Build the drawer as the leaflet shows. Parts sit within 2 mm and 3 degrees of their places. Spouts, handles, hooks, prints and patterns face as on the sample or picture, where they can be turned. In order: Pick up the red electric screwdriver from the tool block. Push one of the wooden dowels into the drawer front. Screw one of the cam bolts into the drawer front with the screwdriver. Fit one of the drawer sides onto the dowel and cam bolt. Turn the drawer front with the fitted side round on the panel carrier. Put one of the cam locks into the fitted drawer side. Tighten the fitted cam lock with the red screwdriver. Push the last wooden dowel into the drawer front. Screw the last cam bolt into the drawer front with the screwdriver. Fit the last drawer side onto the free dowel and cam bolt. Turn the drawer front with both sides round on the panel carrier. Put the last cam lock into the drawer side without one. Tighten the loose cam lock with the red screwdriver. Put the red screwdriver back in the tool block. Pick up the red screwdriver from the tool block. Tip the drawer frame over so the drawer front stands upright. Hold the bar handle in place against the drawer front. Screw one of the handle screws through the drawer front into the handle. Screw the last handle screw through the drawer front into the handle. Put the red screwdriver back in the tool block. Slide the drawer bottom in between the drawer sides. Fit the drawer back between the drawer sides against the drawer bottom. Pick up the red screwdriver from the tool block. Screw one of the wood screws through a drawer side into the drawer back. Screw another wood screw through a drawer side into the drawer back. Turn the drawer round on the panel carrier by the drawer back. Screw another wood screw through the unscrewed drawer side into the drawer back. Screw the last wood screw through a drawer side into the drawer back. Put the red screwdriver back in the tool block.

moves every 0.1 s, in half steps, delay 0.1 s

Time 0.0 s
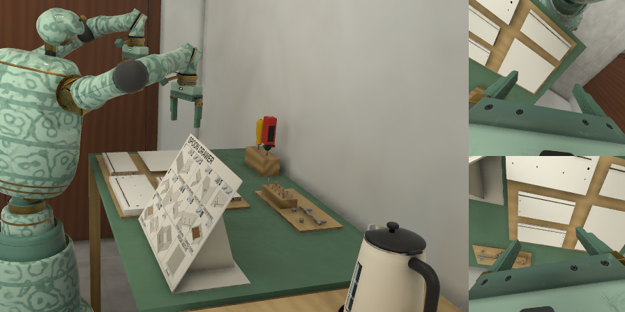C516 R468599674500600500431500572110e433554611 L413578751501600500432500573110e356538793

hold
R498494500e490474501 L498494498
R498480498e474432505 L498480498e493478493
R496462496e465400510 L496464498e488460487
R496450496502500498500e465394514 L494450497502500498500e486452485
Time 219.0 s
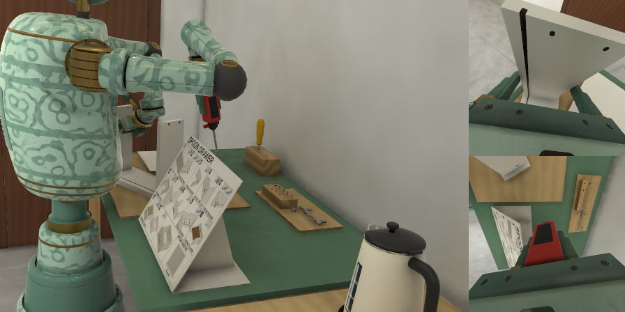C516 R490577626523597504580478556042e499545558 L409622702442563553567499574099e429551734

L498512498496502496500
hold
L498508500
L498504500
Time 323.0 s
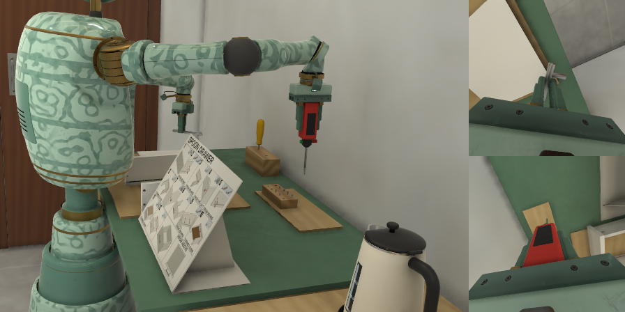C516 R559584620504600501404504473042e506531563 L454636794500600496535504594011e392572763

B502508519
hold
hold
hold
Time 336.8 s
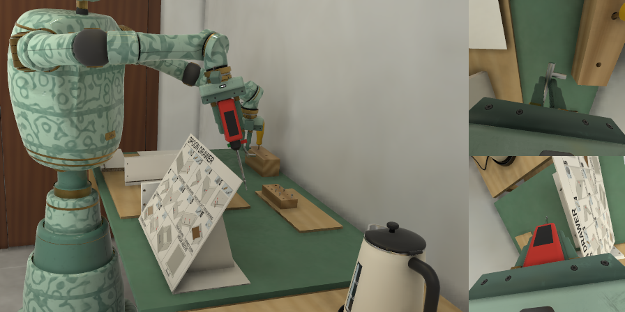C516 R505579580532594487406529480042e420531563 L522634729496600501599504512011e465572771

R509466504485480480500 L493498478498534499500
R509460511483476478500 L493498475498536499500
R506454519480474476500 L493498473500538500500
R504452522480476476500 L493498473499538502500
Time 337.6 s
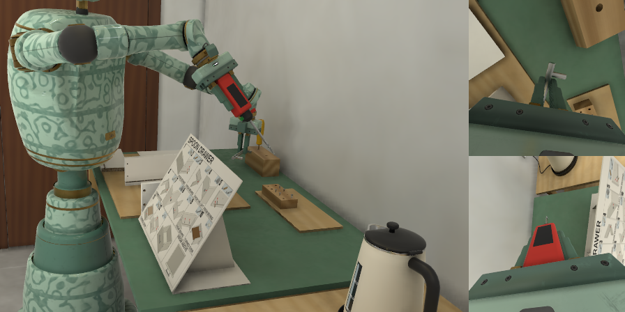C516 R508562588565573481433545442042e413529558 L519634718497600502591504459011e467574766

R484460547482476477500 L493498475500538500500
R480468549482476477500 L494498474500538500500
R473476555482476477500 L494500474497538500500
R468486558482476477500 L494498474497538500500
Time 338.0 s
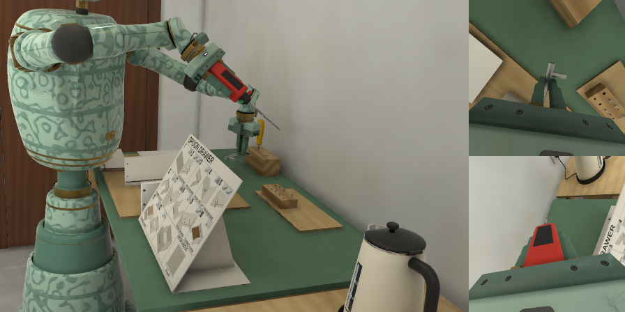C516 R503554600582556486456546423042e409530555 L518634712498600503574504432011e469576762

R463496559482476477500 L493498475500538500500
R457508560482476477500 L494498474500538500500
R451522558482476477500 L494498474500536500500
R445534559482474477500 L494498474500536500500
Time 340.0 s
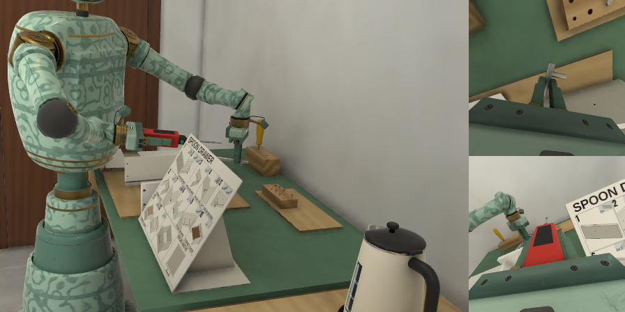C516 R457607636597507525524512404042e400576555 L514635690500600503470503405011e472581747

R449592513493490490500e462560515 L494498474500538500500
R447594512494490491500e454562516 L494500474498538499500
R447594512493490493500e459556520 L494498474498538499500
R453590511493490493500e459552523 L493498473500538500500
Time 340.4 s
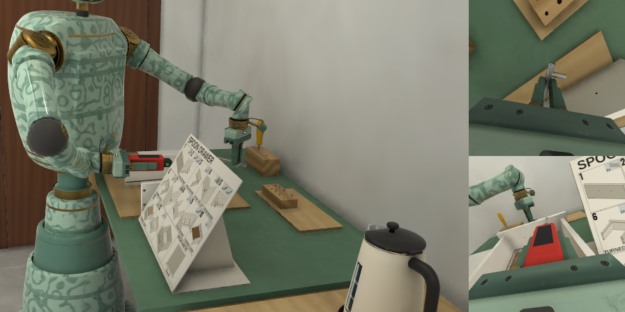C516 R448625638595502531530506405042e393586558 L513635685501600502447503415011e472582744

R475578514493492493500 L494498474500536500500
R498562516495494494500 L494500474499536502500
R519536518 L494500474499538502500
R528512515 L494498474500538500500
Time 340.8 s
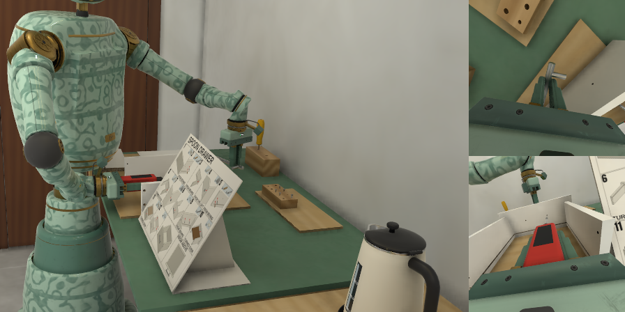C516 R445642641593499536536500407042e389597566 L512635678501600502423502436011e472583738

R519500508 L493498475498536499500
L489500475498536499500
L481512474500530500500
L475524477500524500500
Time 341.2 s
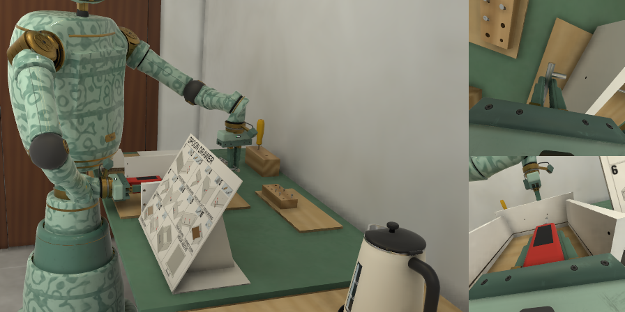C516 R447642642593499536536500407042e391597567 L509636673503600501409503458011e472584734

R500498500 L471528482
L477524488500504500500
L485514494
hold
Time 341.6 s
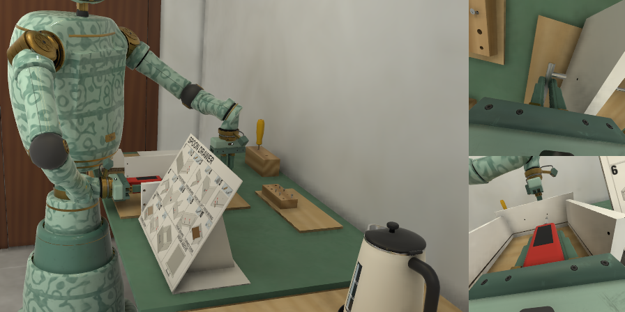C516 R448642642593499536536500407042e391597567 L505641670503600501407503464011e470587733

hold
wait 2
R508494503 L490498497
R515492503 L480498493
R518490503 L477498491
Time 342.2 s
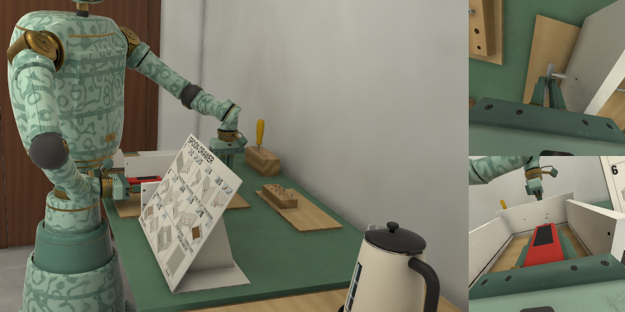C516 R448642643593499536536500407042e391597567 L504641669502600501407503464011e470588733

R515492503 L480496490502502501500
R508494503 L485496494
R502496501
hold
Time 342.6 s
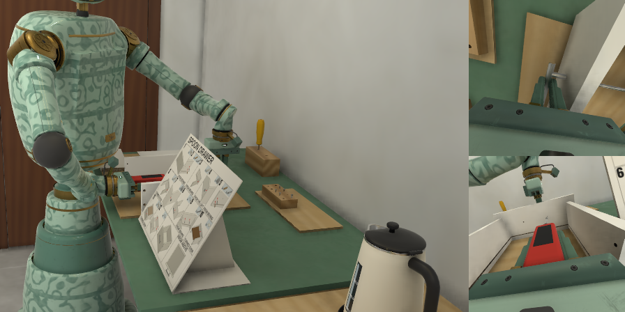C516 R451641643593499536536500407042e393597567 L500641668502600502407503464011e470588733

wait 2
R502498501
R504498501
R506498502 L500498500497500500500
R505498503
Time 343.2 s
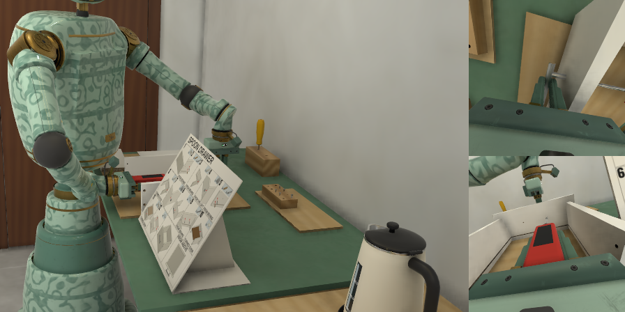C516 R452640643593499536536500407042e393597567 L500641668502600501407502464011e469588733

R503498502
R504498501
R500498500
hold
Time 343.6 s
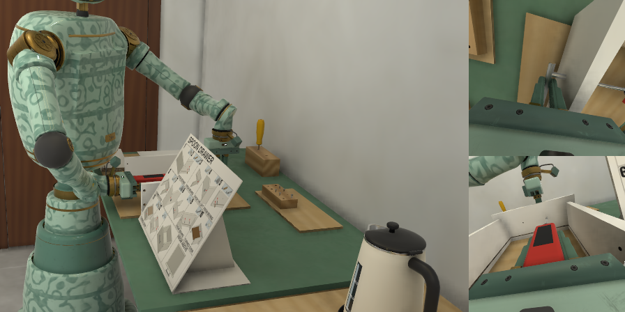C516 R453640644593499536536500407042e393597567 L500641668502600500407502464011e469588733

hold
hold
hold
hold
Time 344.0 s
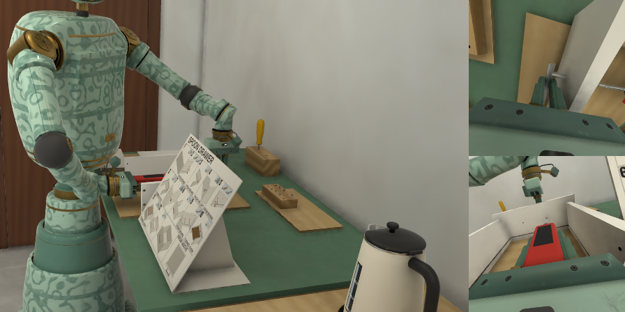C516 R453640644593499536536500407042e393597567 L500641668502600500407502464011e469588733

R494500498
R491500496
hold
hold
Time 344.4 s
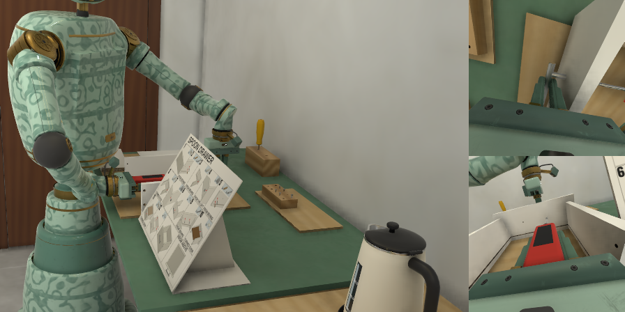C516 R452641643593499536536500407042e393597567 L500641668502600500407502464011e469588733

R499498502
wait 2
R502498501
R503498502
R503498502
R503498502
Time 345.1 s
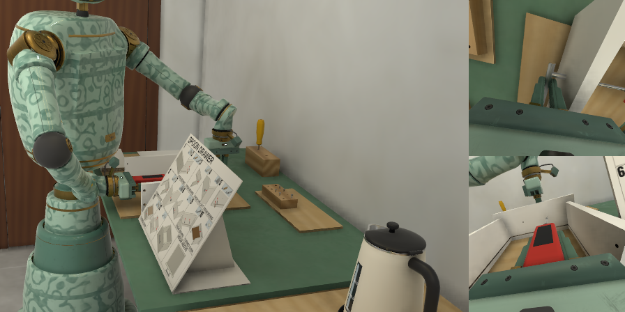C516 R452641643593499536536500407042e393597567 L500641668502600500407502464011e469588733

R505498503
R506498502
R506498502
R505498503
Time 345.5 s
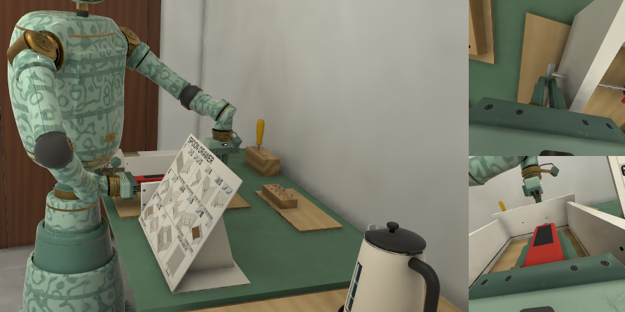C516 R453641644593499536536500407042e393597568 L500641668502600500407502464011e469588733

R505498503
R507498505
R508498503
R508498503
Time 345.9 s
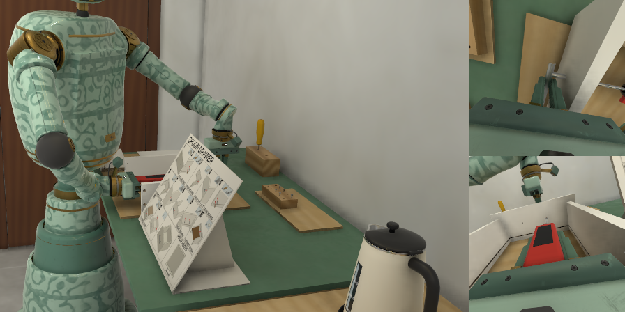C516 R455641644593499536536500407042e394597568 L500641668502600500407502464011e469588733

R508498503
R509496504
R509496504
R508498503
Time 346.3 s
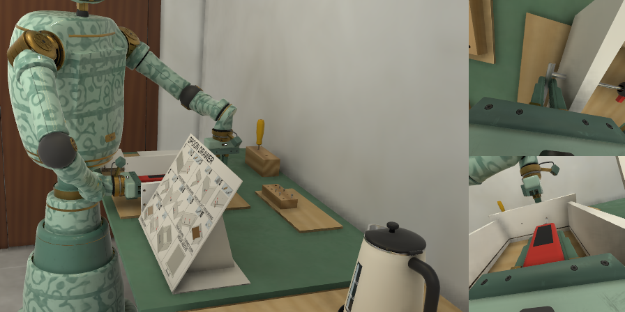C516 R457641645593499536536500407042e396597569 L500641668502600500407502464011e469588733

R508498503
R497498500 L497498500
hold
hold
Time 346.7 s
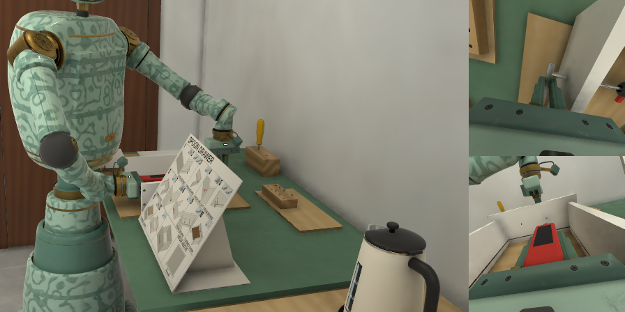C516 R457641645593499536536500407042e396597569 L500641668502600500407502464011e469588733

R500498500 L500498500
hold
hold
R502498501 L496498499
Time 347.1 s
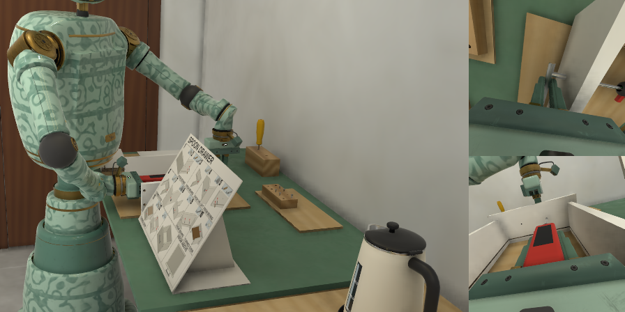C516 R457641645593499536536500407042e396597569 L500641668502600500407502464011e469588733

R503498502 L492498497499502502500
R508498503 L488498496498502506500
R511498505 L485498494497504508500
R514496505 L481500492497504508500
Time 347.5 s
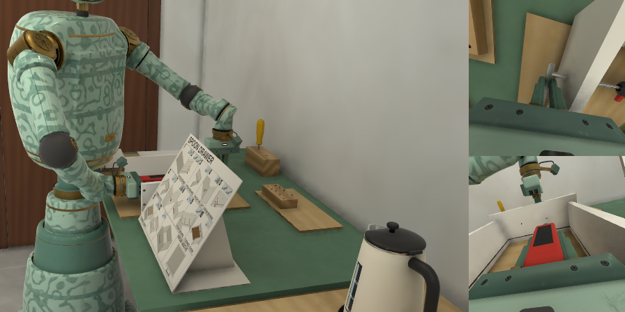C516 R457641645593499536536500407042e396597569 L500641668501600500407501464011e469588733

R517494507 L478500489497504508500
L478500489
hold
hold
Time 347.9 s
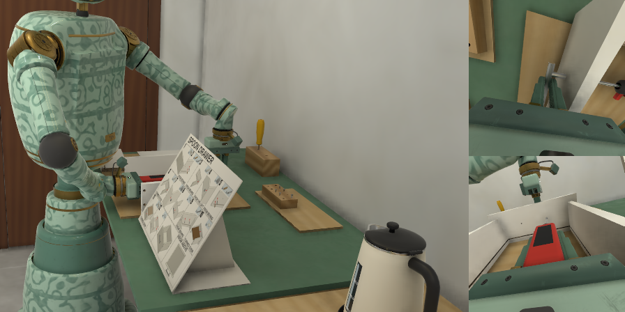C516 R457641646593499536536500407042e396597570 L500640668501600501407501464011e470588733

hold
hold
hold
hold
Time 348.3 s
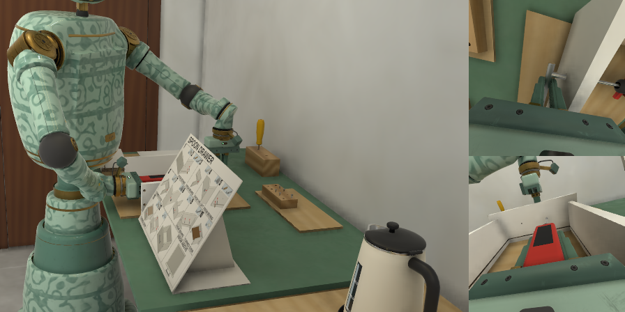C516 R457641646593499536536500407042e396597570 L500640668500600500406500465011e470588734

R514496505 L484502491
R519496508
R523496509
R525494510
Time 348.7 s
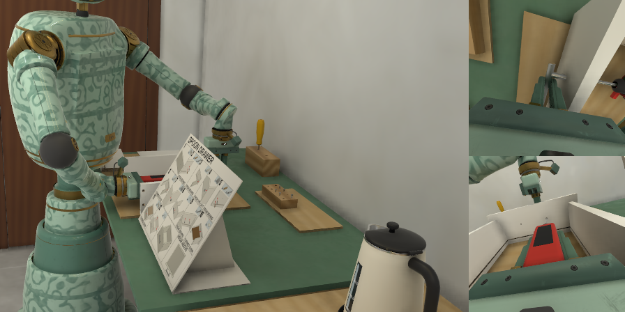C516 R458641646594499535535500406042e396598570 L499640668500600500406500465011e470588733

hold
R525494510
hold
R526494509
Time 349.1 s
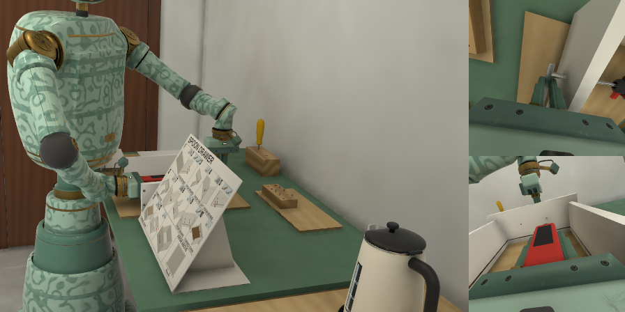C516 R458641646594499535535500406042e396598570 L500640668501600500407501464011e470588733

R527494510
hold
hold
hold
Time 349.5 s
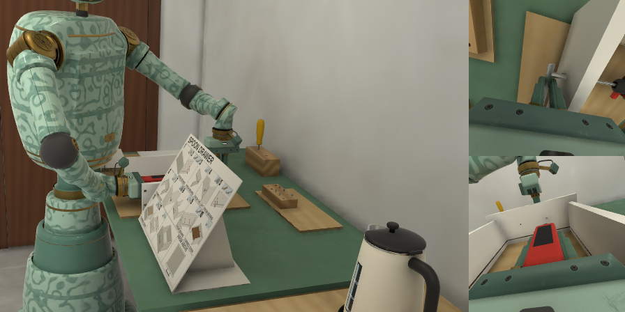C516 R459641646594499535535500406042e396598570 L500640668501600500407501464011e470588733

hold
hold
R526494511 L479504488496506509500
hold
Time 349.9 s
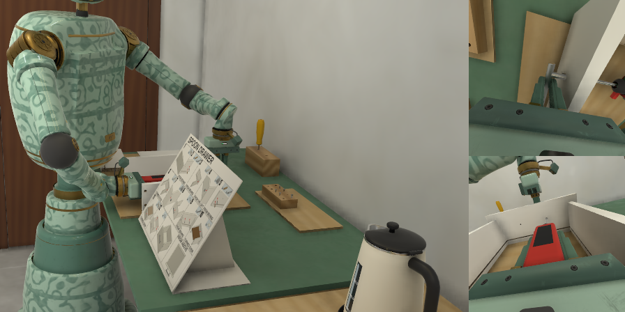C516 R459641646594499535535500406042e396598571 L500640668501600500407501464011e470588733

hold
hold
hold
hold
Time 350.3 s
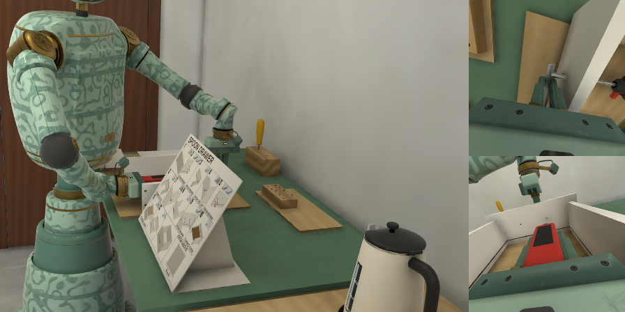C516 R459641646594499535535500406042e396598571 L500640668500600500407501464011e470588733

R527494510
hold
hold
hold
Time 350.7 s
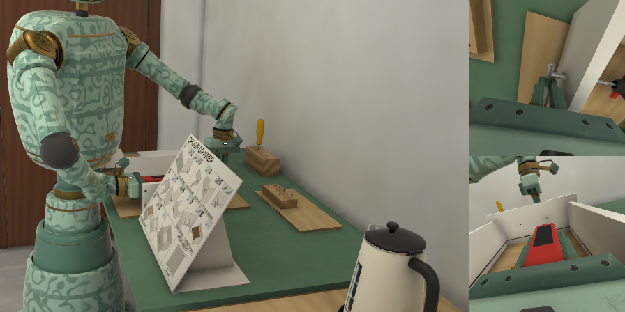C516 R459641646594499535535500406042e396598571 L500640668501600500407501464011e470588733

R526494511
hold
hold
R528494513
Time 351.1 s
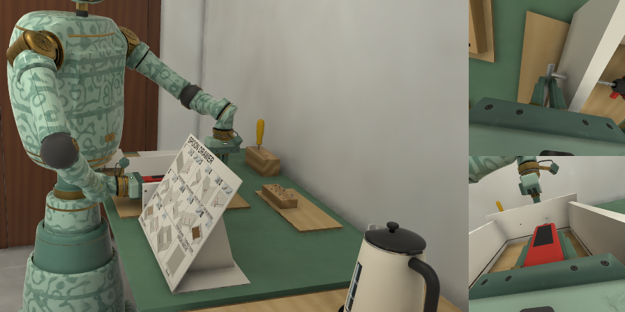C516 R459641646594499535535500406042e396598571 L500640668501600500407501464011e470588733

hold
hold
hold
hold
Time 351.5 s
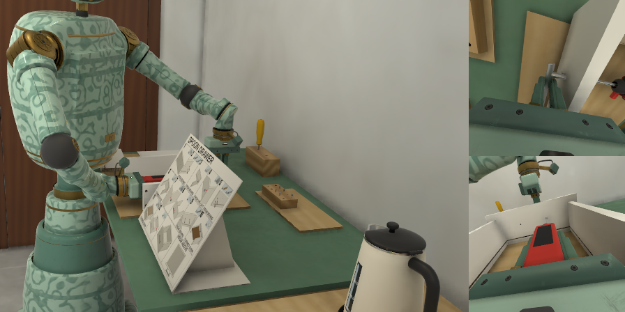C516 R459641646594499535535500406042e396598571 L500640668501600501407501464011e470588733

hold
hold
hold
hold
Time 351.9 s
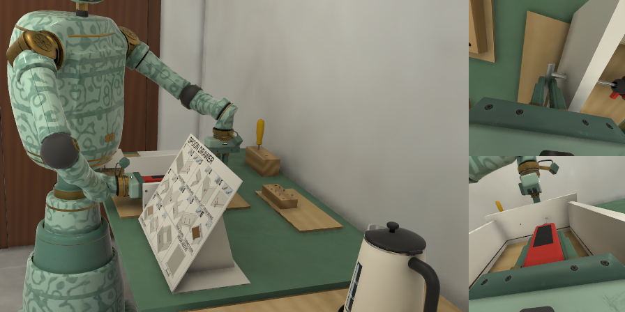C516 R459641646594499535535500406042e396598571 L500640668501600501407501464011e470588733

hold
hold
hold
R526492509
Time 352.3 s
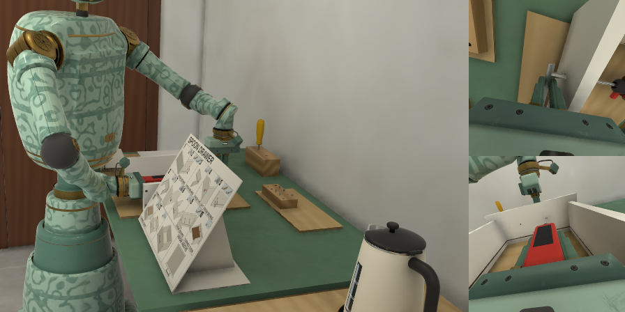C516 R459641646594499535535500406042e396598571 L500640668501600501407501464011e470588733

hold
hold
R526494511
hold
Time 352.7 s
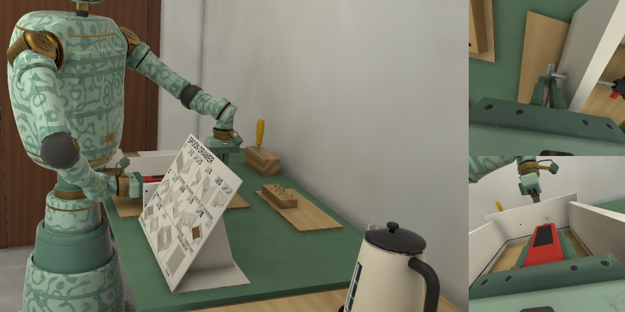C516 R459641646594499535535500406042e396598571 L500640668501600501407501464011e470588733

hold
hold
hold
hold
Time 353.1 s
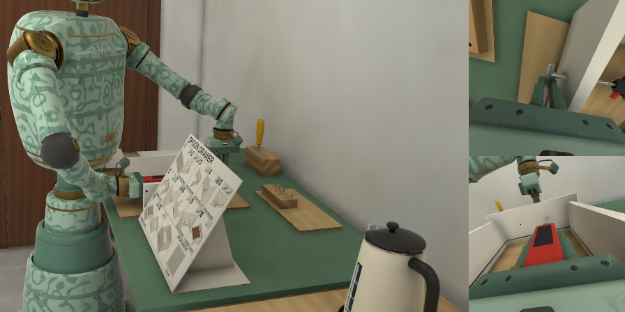C516 R459641646594499535535500406042e396598571 L500640668501600501407501464011e470588733

hold
R527492510
hold
hold
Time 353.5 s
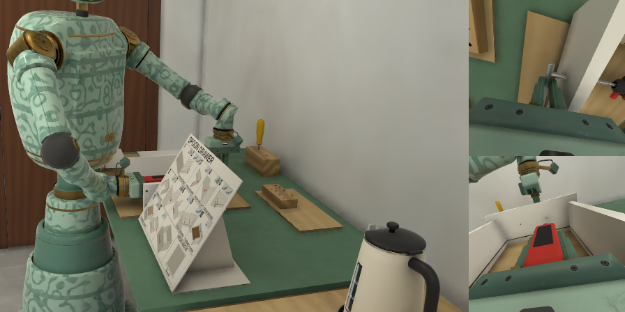C516 R459641646594499535535500406042e397598571 L500640668501600501407501464011e470588733

hold
hold
hold
hold
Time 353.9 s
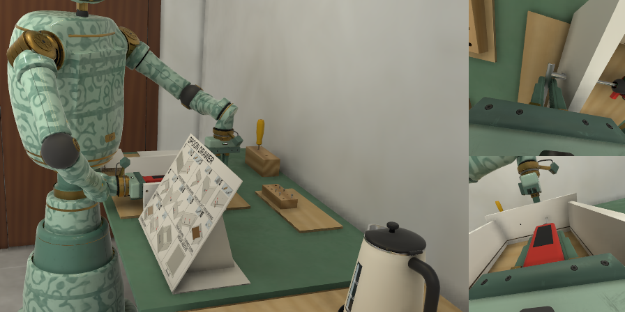C516 R460641646594499535535500406042e397598571 L500640668501600501407501464011e470588733

hold
hold
hold
hold
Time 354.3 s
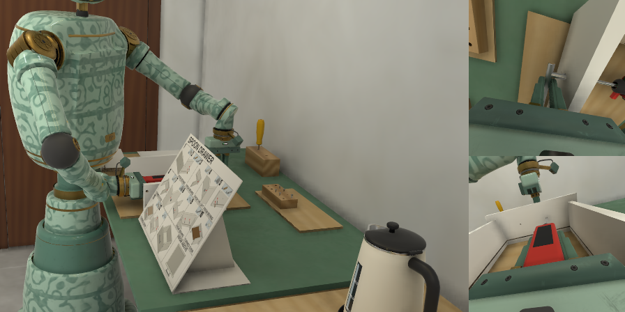C516 R460641646594499535535500406042e397598571 L500640668501600501407501464011e470588733

hold
hold
hold
R526492511
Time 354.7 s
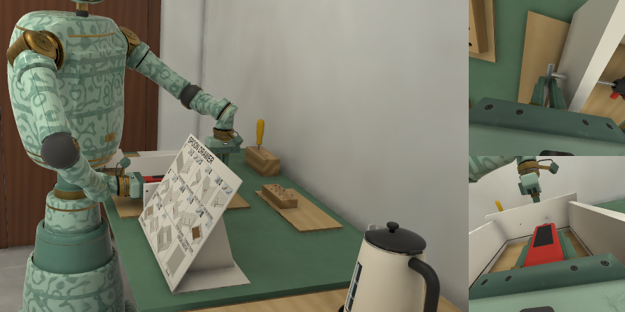C516 R460641646594499535535500406042e397598571 L500640669501600501407501464011e470588734

hold
hold
hold
R527492510
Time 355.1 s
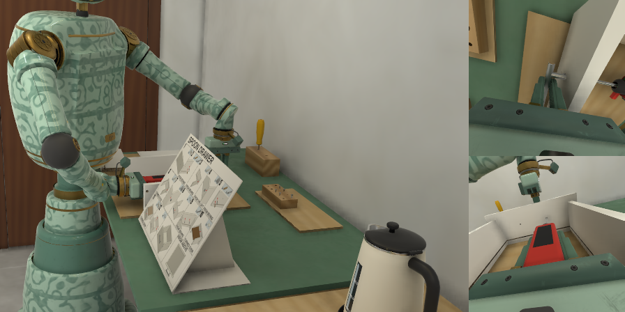C516 R460641646594499535535500406042e397598571 L500640669501600501407501464011e470588733

hold
R529492511
hold
hold
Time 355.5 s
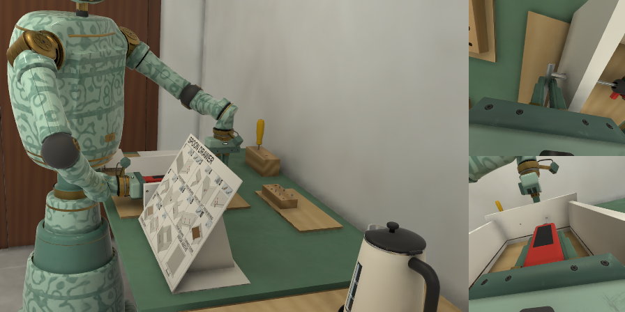C516 R460641646594499535535500406042e397598571 L501640669501600501407501464011e470588733

R529492511
hold
hold
hold
